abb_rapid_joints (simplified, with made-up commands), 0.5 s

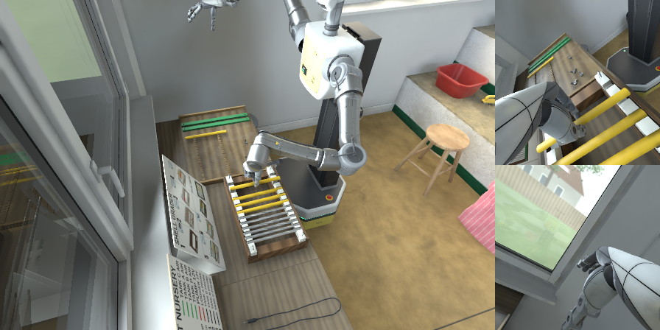R joints -12 128 29 112 -102 43 -115, 589 -353 493, 43 0 -90, 89 -15 43, 104, tips 9 -10 133, 25 112 135, 7 113 135, -11 113 131. L joints 25 66 -21 105 92 -86 -59, 537 420 104, 0 20 -98, -1 98 20, 3, tips 16 -38 134, 17 -65 135, 7 -48 68, -11 -46 61. Torso joints 730. Base. Camera 810 1207 1101, -20 -66 -73, -96 28 0
T_ROB_R: MoveAbsJ [-12.4,127.7,28.7,111.6,-101.7,42.8,-114.9], v10, fine, tool0;
T_ROB_R: g_MoveTo 103.7;
T_ROB_R: Set_thumb [8.7,-10.1,133.0];
T_ROB_R: Set_index [24.9,112.3,134.9];
T_ROB_R: Set_middle [6.5,112.7,135.3];
T_ROB_R: Set_ring [-11.4,113.2,131.3];
T_ROB_L: MoveAbsJ [25.0,65.8,-21.1,105.1,92.4,-85.8,-58.6], v10, fine, tool0;
T_ROB_L: g_MoveTo 2.8;
T_ROB_L: Set_thumb [16.4,-37.5,133.8];
T_ROB_L: Set_index [17.4,-64.6,134.5];
T_ROB_L: Set_middle [7.1,-48.5,67.8];
T_ROB_L: Set_ring [-10.7,-46.0,60.5];
Set_torso [730.4];
Set_base [0.0,0.0,0.0];

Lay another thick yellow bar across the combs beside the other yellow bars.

T_ROB_R: MoveAbsJ [-12.4,127.7,28.7,111.5,-101.7,42.8,-114.9], v10, fine, tool0;
T_ROB_R: Set_thumb [8.8,-9.9,133.1];
T_ROB_R: Set_index [24.9,112.2,134.9];
T_ROB_R: Set_middle [6.5,112.7,135.4];
T_ROB_R: Set_ring [-11.4,113.0,131.4];
T_ROB_L: MoveAbsJ [24.9,65.1,-21.9,104.2,91.7,-85.7,-58.0], v20, fine, tool0;
T_ROB_L: g_MoveTo 0.0;
T_ROB_L: Set_thumb [17.2,-47.7,130.7];
T_ROB_L: Set_index [18.7,-55.6,131.4];
T_ROB_L: Set_middle [7.1,-48.5,67.7];
T_ROB_L: Set_ring [-10.7,-45.1,61.2];
Set_base [0.0,-0.1,0.0];
